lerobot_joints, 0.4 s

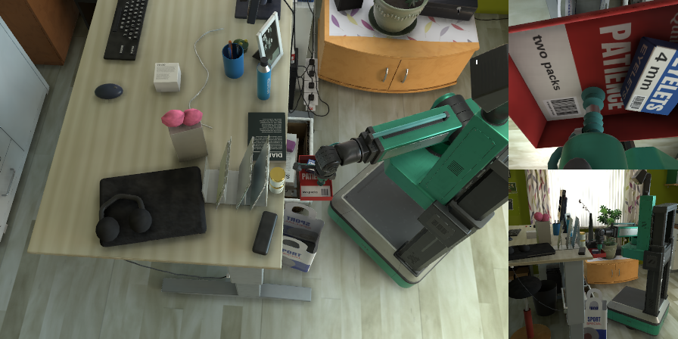R joints -69 96 5 5 0 -96 15, 224 454 839, 0 0 -100, 81 -59 0, 0. Torso joints 485. Camera -121 1052 2346, 32 -27 -91, -66 -75 -1
{"j1.pos": -69.1, "j2.pos": 95.5, "j3.pos": 4.6, "j4.pos": 4.6, "j5.pos": -0.2, "j6.pos": -95.7, "j7.pos": 15.4, "grip.pos": 0, "t1.pos": 485.4}

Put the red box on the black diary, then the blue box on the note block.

{"j1.pos": -69.1, "j2.pos": 95.2, "j3.pos": 4.5, "j4.pos": 4.5, "j5.pos": -0.2, "j6.pos": -95.3, "j7.pos": 15.5, "grip.pos": 0, "t1.pos": 522.5}
